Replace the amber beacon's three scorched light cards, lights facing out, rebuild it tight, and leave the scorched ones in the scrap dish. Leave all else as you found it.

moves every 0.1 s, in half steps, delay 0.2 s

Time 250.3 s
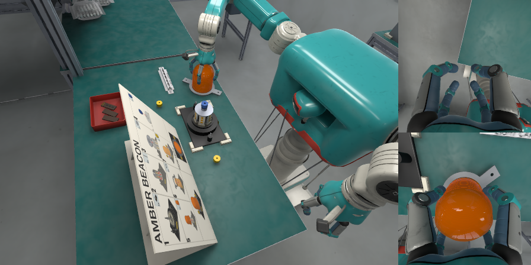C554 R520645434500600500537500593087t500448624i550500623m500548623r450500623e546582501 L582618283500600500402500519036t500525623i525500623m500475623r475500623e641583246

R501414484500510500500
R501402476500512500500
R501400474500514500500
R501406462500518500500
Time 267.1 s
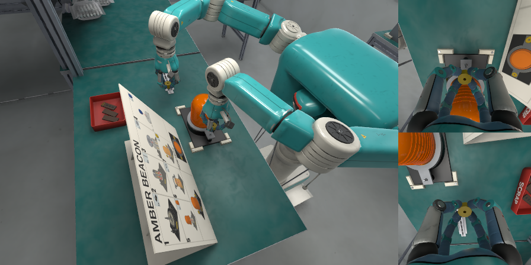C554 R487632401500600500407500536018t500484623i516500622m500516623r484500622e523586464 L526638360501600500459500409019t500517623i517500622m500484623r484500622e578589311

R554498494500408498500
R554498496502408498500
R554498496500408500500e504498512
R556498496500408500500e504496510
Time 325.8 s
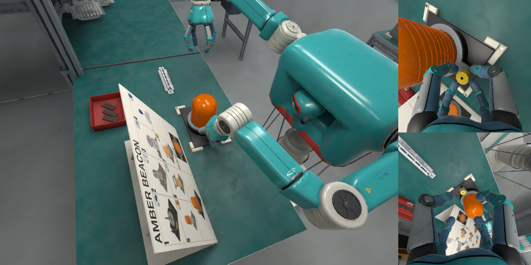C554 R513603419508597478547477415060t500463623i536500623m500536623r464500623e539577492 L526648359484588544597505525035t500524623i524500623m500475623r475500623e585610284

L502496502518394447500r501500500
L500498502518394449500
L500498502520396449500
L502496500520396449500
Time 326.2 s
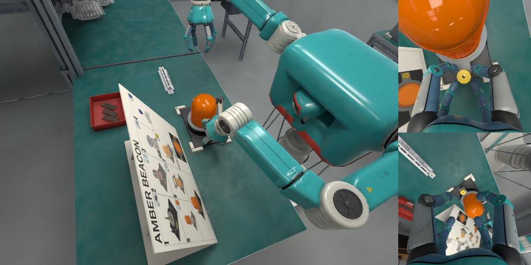C554 R513603419508597478547477415060t500463623i536500623m500536623r464500623e539577492 L526648359484588544548468582036t500524623i525500623m500475623r475500623e585609284

L502496500518394447500
L502498502518396449500
L502498502518396449500
L502496500518396449500
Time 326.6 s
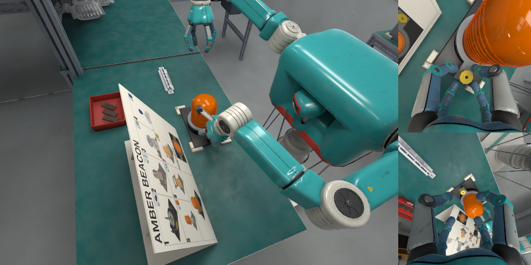C554 R513603419508597478547477415060t500463623i536500623m500536623r464500623e539577492 L526648359484588544465453581036t500524623i525500623m500475623r475500623e585609284

L500496500518394447500
L500498500518394447500
L502498500518396449500
L502496500518396449500
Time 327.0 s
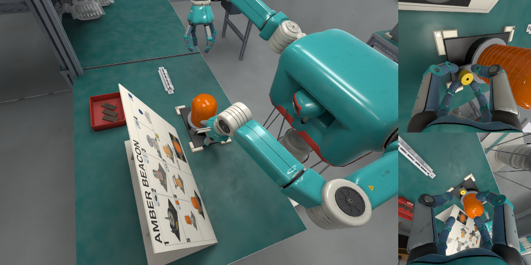C554 R513603419508597478547477415060t500463623i536500623m500536623r464500623e539577492 L526648359484589544406473522036t500524623i525500623m500475623r475500623e585607285

L502496502520396449500
L500496502518394449500
L502498500518396449500
L502498500518396449500
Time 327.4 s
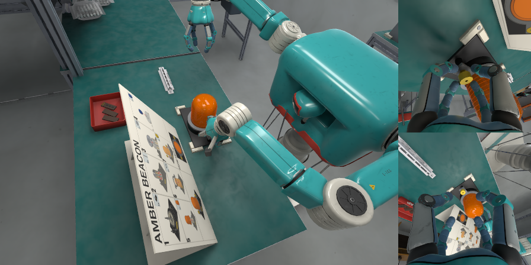C554 R513603419508597478547477415060t500463623i536500623m500536623r464500623e539577492 L526648359484588544415511448036t500524623i525500623m500475623r475500623e585606284

L502498500520396447500
L500496502520396447500
L500496500518398449500
L502498500515414457500
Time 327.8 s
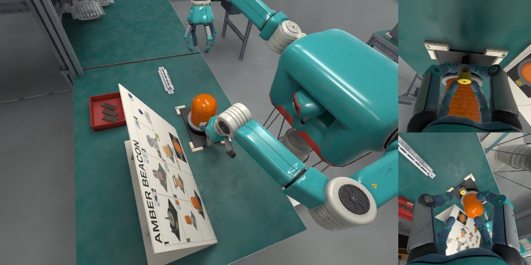C554 R513603419508597478547477415060t500463623i536500623m500536623r464500623e539577492 L526648359485588545484543411036t500524623i525500623m500475623r475500623e585605284

L502498500511436470500
L502496502505464484500
L502496502502488494500
hold
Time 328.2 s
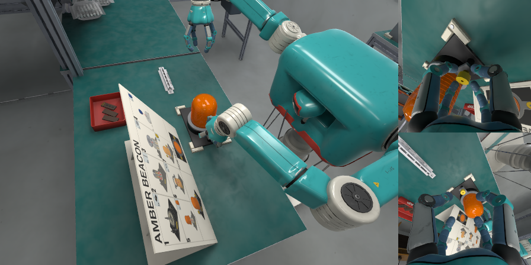C554 R513603419508597478547477415060t500463623i536500623m500536623r464500623e539577492 L526648359484588544537547420036t500524623i525500623m500475623r475500623e585603284

L502498500500500500500
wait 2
L502498500496506502500t500496500i496500500m500505500r505500500
L500496500492512502500t500495500m500506500
L500496502490518504500t500495500i496500500r505500500
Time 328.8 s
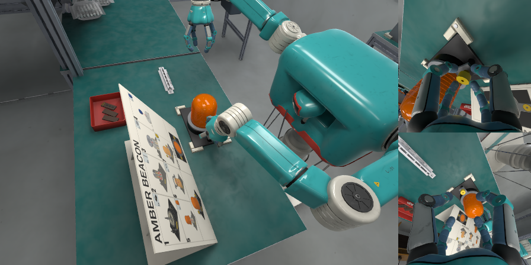C554 R513603419508597478547477415060t500463623i536500623m500536623r464500623e539577492 L527648359484588544538547420036t500524623i525500623m500475623r475500623e585603284

L502496502488526508500t500496500i495500500m500505500r504500500
L502498502486540514500t500498499i497500499m500504498r504500498
L500498502485554523500t500497498i495500497m500508496r506500497
L502498500483576531500t500499500i499500500m500502499r501500500
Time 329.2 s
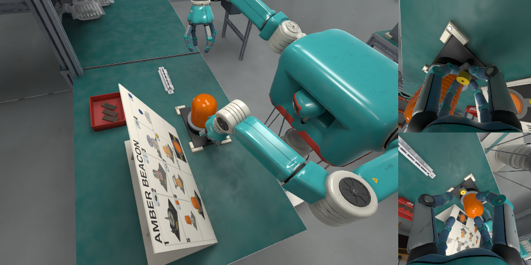C554 R513603419508597478547477415060t500463623i536500623m500536623r464500623e539577492 L526648359486591540522542412025t500518623i520500623m500480624r481500623e584601287

L502496500483596537500t500501501i501500501
L502496500485604541500t500497499i496500499m500507497r505500498
L502498500485606543500m500507497
L502498500485606543500t500498499i497500499m500506498r504500498
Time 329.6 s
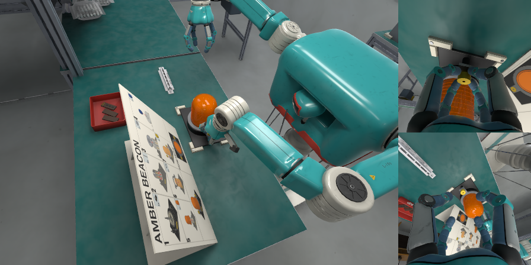C554 R513603419508597478547477415060t500463623i536500623m500536623r464500623e539577492 L526648359487592537459529414025t500518623i519500623m500480623r481500623e583602288

L502496500485606543500r505500498
L502496500485606543500m500504499
L504496500483606543500
L502498500483606543500m500503499
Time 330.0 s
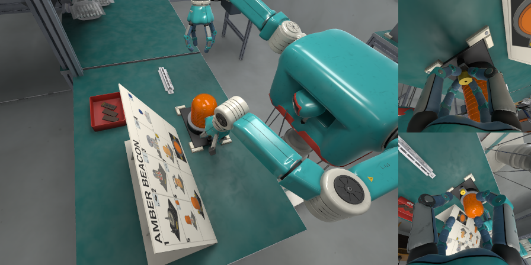C554 R513603419508597478547477415060t500463623i536500623m500536623r464500623e539577492 L526648359487592537405499468022t500517622i517500622m500482622r481500623e583604288

L502498500485606541500t500498499r507500497
L502498500485606541500t500497499i497500499r508500497
L502498500485606543500t500496498m499503499
L502496500485606543500i497501499m499503499r507501497
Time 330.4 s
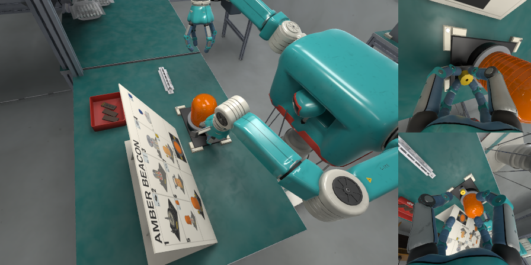C554 R513603419508597478547477415060t500463623i536500623m500536623r464500623e539577492 L526648359487592536415471544022t500518623i517500622m500483622r481500623e583605288

L502496500485608543500i498501499m499501500r504501498
L502498500485606543500i498501499m499502500r504501498
L502498500485606543500t500496498i499501499m499500500r502501499
L502498500485606543500i498501499m499501500r502501500
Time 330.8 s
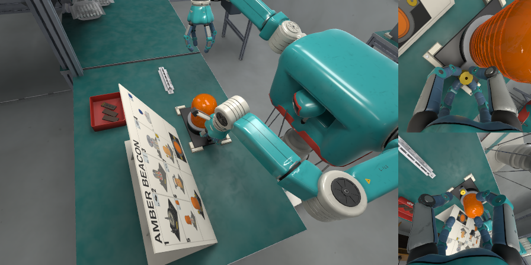C554 R513603419508597478547477415060t500463623i536500623m500536623r464500623e539577492 L526648359487592536483462591022t500519623i517500622m500483622r483500622e583606288

L502498500485606543500t500495498i497502499r502502500
L502498500485608543500i495502498m500503499r502502500
L502498500485606543500i494502497r503502499
L502498500485606543500i493502497r502502499
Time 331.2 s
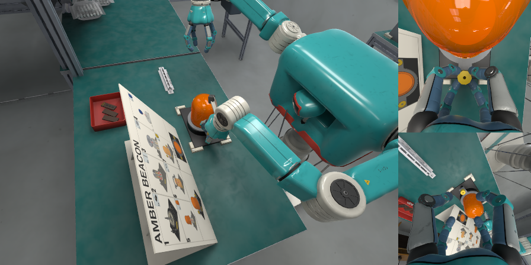C554 R513603419508597478547477415060t500463623i536500623m500536623r464500623e539577492 L526648359486592537562479575022t500518623i519500623m500483623r484500622e583607288

L502496500485606543500i493502497r502502500
L502496500483606543500i494502497m500502499r501502500
L502498500485604543500t500498499i494502497m500501499r500502500
L502498500487588534500i494502497r501502500
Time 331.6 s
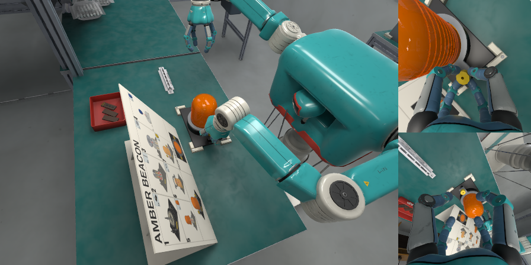C554 R513603419508597478547477415060t500463623i536500623m500536623r464500623e539577492 L526648359486592537599511509020t500516622i519500623m500483623r484500622e584608288

L502498500491566526500t500499500i494501498m501503499r501502500
L500498500494536514500i494501497r502501499
L500498500498514506500i495501498r502501499
Li495501498m501505498r502501499
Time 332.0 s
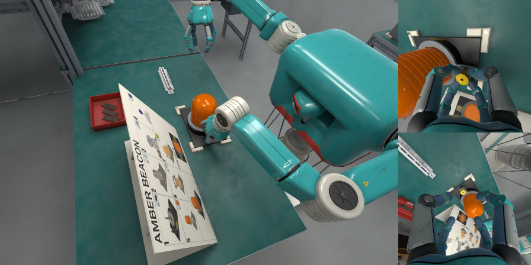C554 R513603419508597478547477415060t500463623i536500623m500536623r464500623e539577492 L526648359487592537583531453021t500516622i518500622m500481623r483500622e583608288

L502498500i495501498m501504498r502501499
Li495501498m501504498r501501499
Lt500499500i496501499m501503499r501501500
L502498500504496500500t500500499i499500500m500501500
L502498500506492500500t500501500i501500500m500499500r499500500
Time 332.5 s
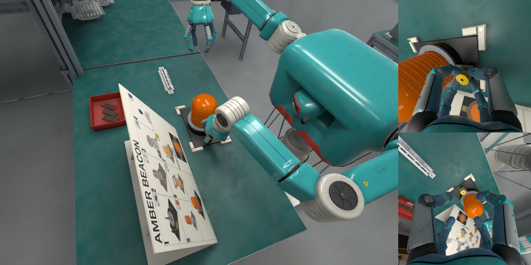C554 R513603419508597478547477415060t500463623i536500623m500536623r464500623e539577492 L526648359487592537581532451021t500516622i518500622m500481623r483500622e584608288

L502498500508488498500t500502500i502500500m500498500r498500500
L502498500510482496500t500504501i503500500m500497500r496500500
L502498500514472490500t500505501i504500500m500496500r495500500
L500496500515458483500t500505500m500496500
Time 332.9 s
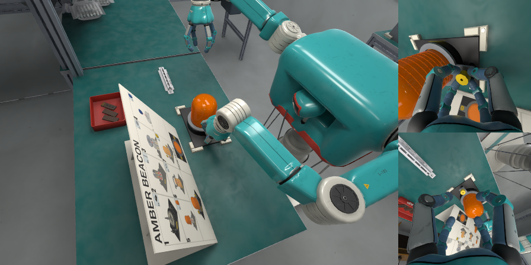C554 R513603419508597478547477415060t500463623i536500623m500536623r464500623e539577492 L527648359485590540585533458024t500517622i520500623m500479624r482500622e585610286

L500498500515436471500t500504500i502500500r497500500
L502498500517418461500
L502498500516408455500r497500501
L502498502516406453500r497500501
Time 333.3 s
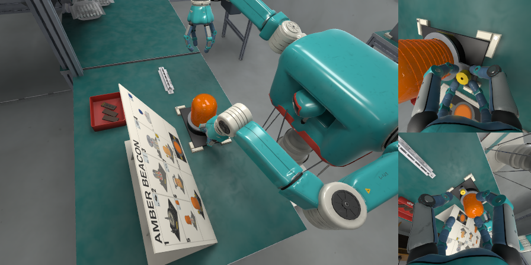C554 R513603419508597478547477415060t500463623i536500623m500536623r464500623e539577492 L526648359484588544598520497034t500523622i523500623m500476624r479500622e585611284

L502496502518404453500
L502496502518404453500t500501501i501500501
L502498500518404451500
L500498502516404451500t500501501
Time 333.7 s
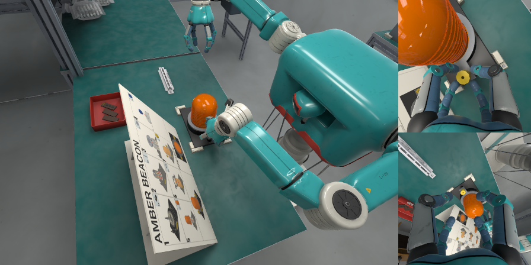C554 R513603419508597478547477415060t500463623i536500623m500536623r464500623e539577492 L526648359483588544577484561035t500523622i523500623m500475624r476500623e585610284

L500496502516404453500
L502496502516404453500
L502498500518404453500
L502498500518404453500
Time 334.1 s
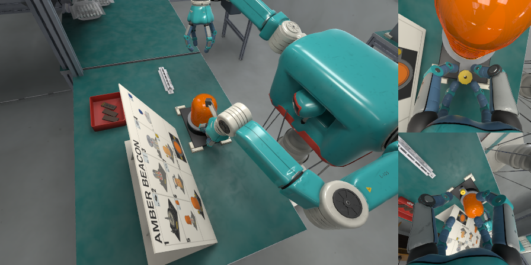C554 R513603419508597478547477415060t500463623i536500623m500536623r464500623e539577492 L526648359484588544510457590036t500524623i524500624m500475624r475500623e585609284

L502498500516404453500
L502496500516404453500
L500496500516404453500
L500496500516406453500
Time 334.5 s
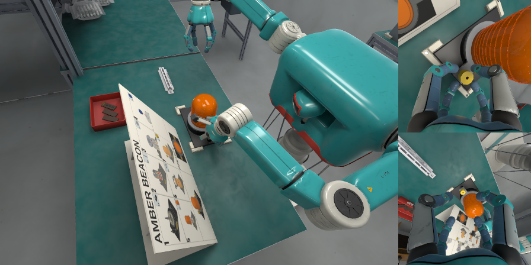C554 R513603419508597478547477415060t500463623i536500623m500536623r464500623e539577492 L527648359484589544436457564036t500524623i524500624m500475624r475500623e585608284

L502498502518404453500
L502498502518404453500
L502498500518404451500
L500496500516404451500
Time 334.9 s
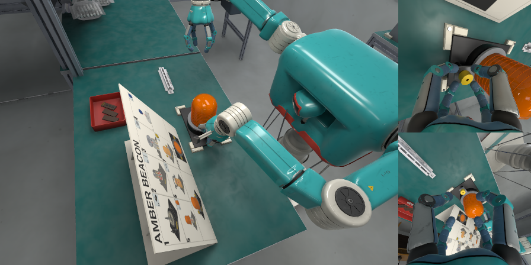C554 R513603419508597478547477415060t500463623i536500623m500536623r464500623e539577492 L526648359484588544402482499036t500524623i524500624m500475624r475500623e585608284

L500496500516404453500
L502496502516404453500
L502498500516404453500
L502498502518404453500
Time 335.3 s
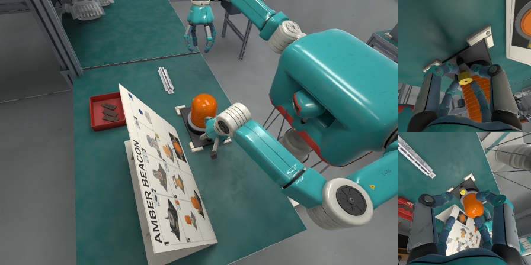C554 R513603419508597478547477415060t500463623i536500623m500536623r464500623e539577492 L526648359484588544426519435036t500524623i524500624m500475624r475500623e585606284

L502498504518404453500
L502496502516408453500
L502496500515420459500
L500498500511436470500
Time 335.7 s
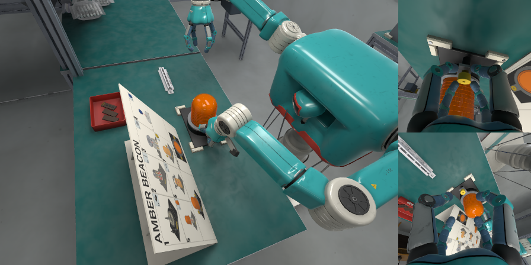C554 R513603419508597478547477415060t500463623i536500623m500536623r464500623e539577492 L526648359484588544495544410036t500524623i524500624m500475624r475500623e585605284

L502498500507464484500
L502496500502488494500
hold
hold
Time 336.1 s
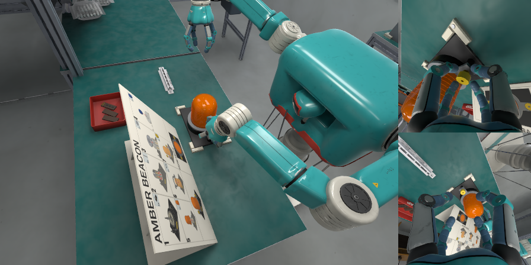C554 R513603419508597478547477415060t500463623i536500623m500536623r464500623e539577492 L526648359484588545537547420036t500524623i524500624m500475624r475500623e585604284

L502498502496506502500t500496500i495500500m500505500r503500501
L500498502492512504500t500495500i494500500m500506500r504500501
L500496502490518506500t500495500m500506500r505500500
L502496502488524508500t500499499i498500499m500502499r502500499
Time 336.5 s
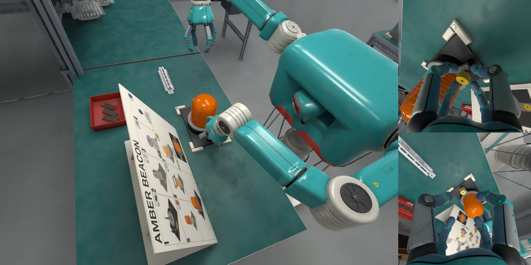C554 R513603419508597478547477415060t500463623i536500623m500536623r464500623e539577492 L527648359485589543535546418032t500522623i522500624m500477624r476500623e585603285

L502496502486538512500t500496498i493500497m500507497r507500497
L502498502485556521500t500495498i492500497m500508496r507500497
L502498500485578531500t500496499m500508497
L502496498485596539500i495500498
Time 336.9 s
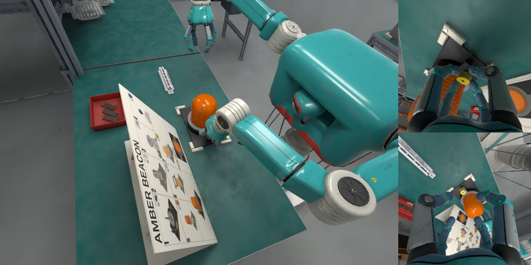C554 R513603419508597478547477415060t500463623i536500623m500536623r464500623e539577492 L526648359487591538511540409024t500518622i517500622m500480623r482500622e584602287

L502498500483604541500
L502498500483606543500r506500498
L502498500485604543500i497500499
L502498500485606543500m500505498r507500497
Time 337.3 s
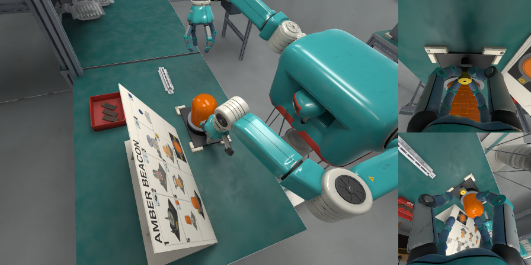C554 R513603419508597478547477415060t500463623i536500623m500536623r464500623e539577492 L526648359487592536440522423022t500517622i515500621m500482622r481500623e583603288

L502498502485606543500i498500500
L502498502485606541500m499503499
L502498502485606541500m499502499
L502498502485606543500m499501500r508500496
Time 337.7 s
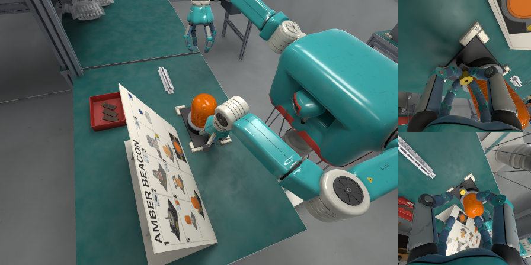C554 R513603419508597478547477415060t500463623i536500623m500536623r464500623e539577492 L526648359487592537401491488020t500517622i515500622m500484622r480500623e583605288

L502498500485606543500t500497498m499501500
L502498500485606543500t500496498m499501500r507501497
L502498500485606543500i496501498m499501500r506501498
L502498500485606543500i496501498m499501500r505501498
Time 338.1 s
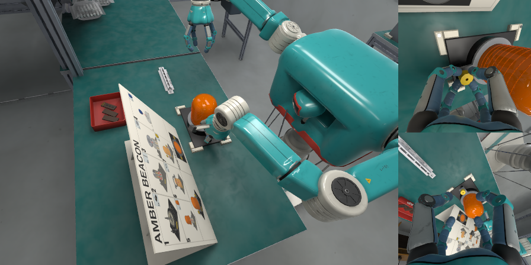C554 R513603419508597478547477415060t500463623i536500623m500536623r464500623e539577492 L526648359487592536429466561022t500518623i516500622m500484622r482500622e583606288

L502498500485606543500i496501498m499501500r504501498
L502496500485606543500i496501498m499501500r504501498
L502496500485606543500i495501498m499501500r503501499
L502498500485606543500t500495498i495502498m499501500r502502500
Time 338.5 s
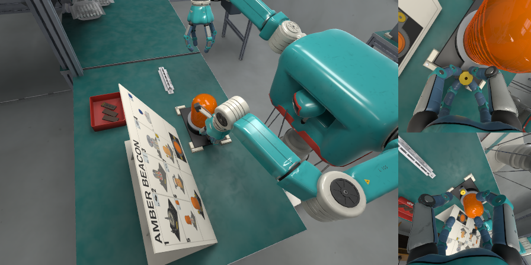C554 R513603419508597478547477415060t500463623i536500623m500536623r464500623e539577492 L526648359487592537505464593022t500519623i517500623m500483622r484500621e583607288

L502498500485606543500i495502498r501502501
L502498500485606543500t500497499i495502498m500501500r500502501
L502498500483606543500i494502497r500502501
L502498500483606543500i493502497r501502500
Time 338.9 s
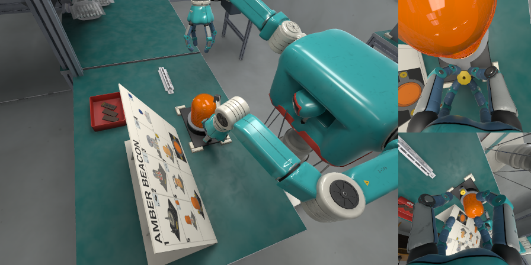C554 R513603419508597478547477415060t500463623i536500623m500536623r464500623e539577492 L526648359486592537577486562021t500517622i518500623m500482623r484500621e583608288

L502496500485606543500t500498499i492502497r501502500
L502498498485602541500i493502496r501502499
L502498498487588534500i493502496r501501499
L502498500491566526500i494501497r502501499
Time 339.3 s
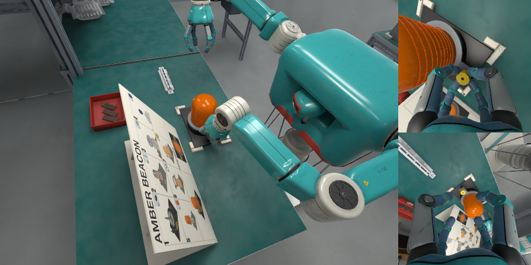C554 R513603419508597478547477415060t500463623i536500623m500536623r464500623e539577492 L526648359486592537598519489021t500516622i518500623m500482623r483500622e584608288

L500498500494538514500i493501497m500503498r503501499
Li492501497m500505498r504501499
Li493501497m501504498r502501499
Li494501498m501503499r501501500
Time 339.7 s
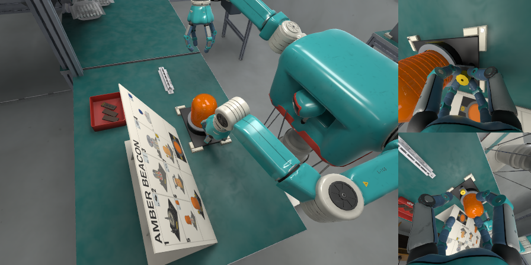C554 R513603419508597478547477415060t500463623i536500623m500536623r464500623e539577492 L526648359487592537581531451021t500516621i517500622m500481623r483500622e583608288

Lt500499500i496501498m500502499r501501500
L502498498504496502500t500499500i499500500m500501500
L502498498508492500500t500501500i501500500m500499500r499500500
L502498498510488498500t500502500i502500500m500498500r498500500
L500498500510482496500t500504500i503500500m500497500r496500500
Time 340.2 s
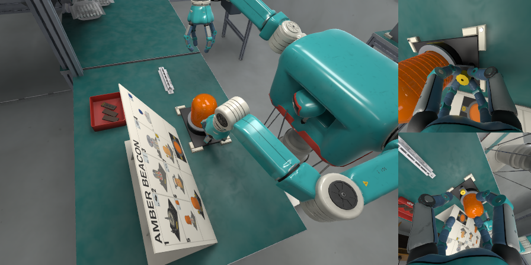C554 R513603419508597478547477415060t500463623i536500623m500536623r464500623e539577492 L527648359486591538582533453022t500516621i518500623m500481624r483500622e584609287

L502496500512472490500t500504500i503500499m500496499
L502496500515458483500t500504500
L502498502515436471500t500502500m500498500
L502498502515418461500i501500500
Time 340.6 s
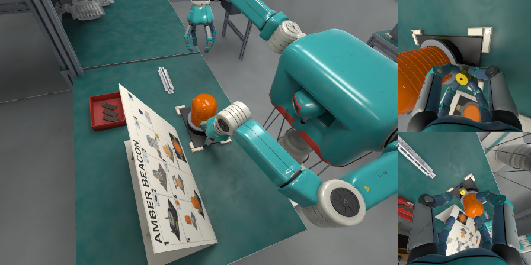C554 R513603419508597478547477415060t500463623i536500623m500536623r464500623e539577492 L526648359485589543591530470029t500520621i521500623m500477623r480500622e585611285

L502498502516408453500r498500500
L502498500518404451500
L502498500518400451500
L500498500518400451500t500501501i501500501r499500501
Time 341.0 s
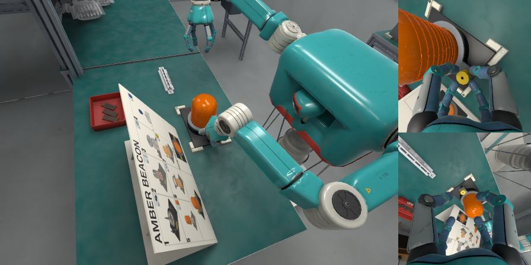C554 R513603419508597478547477415060t500463623i536500623m500536623r464500623e539577492 L527648359484588544595502531032t500521621i522500622m500476623r479500621e585611284

L500498500518400451500
L502496504518400451500
L502496504518400451500
L500498502518400451500
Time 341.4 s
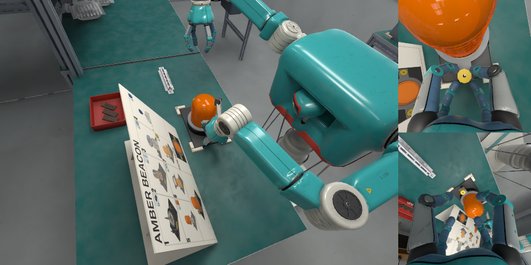C554 R513603419508597478547477415060t500463623i536500623m500536623r464500623e539577492 L526648358484588544544467583033t500522622i524500623m500476623r476500623e585610284

L500498500516402451500
L502496500516400451500
L502496502518400451500
L502496500518400451500
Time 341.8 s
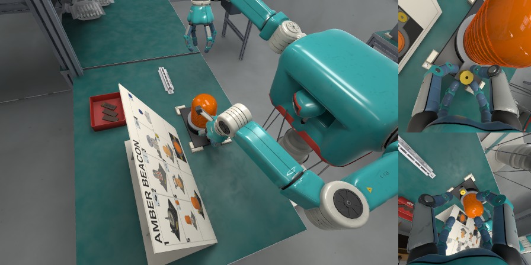C554 R513603419508597478547477415060t500463623i536500623m500536623r464500623e539577492 L526648359484589544465454581033t500522622i524500623m500476623r478500623e585609284

L502498500518402451500
L502496502518400451500
L502498504516400451500
L500498502516402451500
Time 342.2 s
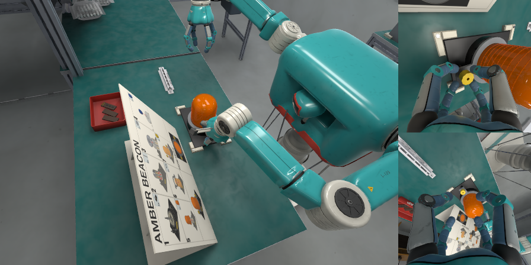C554 R513603419508597478547477415060t500463623i536500623m500536623r464500623e539577492 L527648359484588544408471526033t500522622i524500623m500476623r478500622e585608284

L500498500518402451500
L502498500518404453500t500501500r499500500
L502496500515416459500t500502500i501500500m500499500r498500500
L502496500511436468500
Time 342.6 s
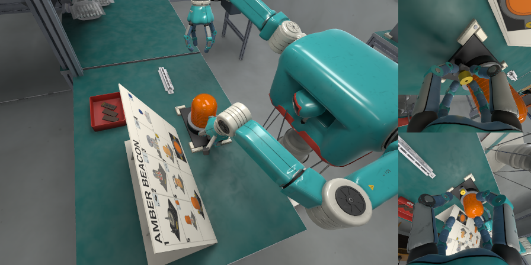C554 R513603419508597478547477415060t500463623i536500623m500536623r464500623e539577492 L526648359485588544411507455033t500522622i524500623m500476623r478500623e585607284

L500496500505464482500
hold
L502498502
hold
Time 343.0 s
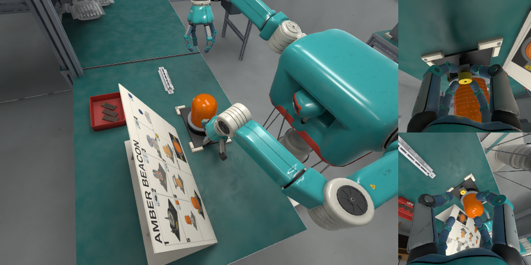C554 R513603419508597478547477415060t500463623i536500623m500536623r464500623e539577492 L526648359485589544438526426036t500524623i525500623m500475623r476500623e585606284

hold
hold
L502498502498504502500t500496501i495500500m500506500r504500501
L502498502494510504500
L500496502490518506500i499500500
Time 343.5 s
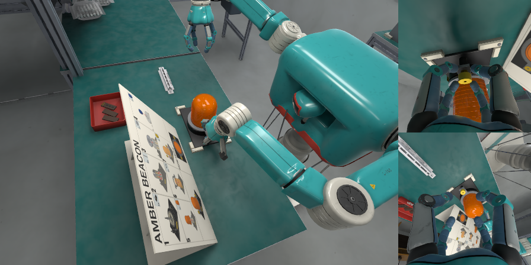C554 R513603419508597478547477415060t500463623i536500623m500536623r464500623e539577492 L527648359485589544437525427034t500524623i525500623m500476623r476500623e585606284

L500496502488526508500t500499499i497500499m500502499r502500499
L500498502486540514500t500496498i492500497m500506497r506500497
L500498502485554521500i492500497m500506497r506500497
L502496502483574529500t500496499i493500498m500506498r507500498
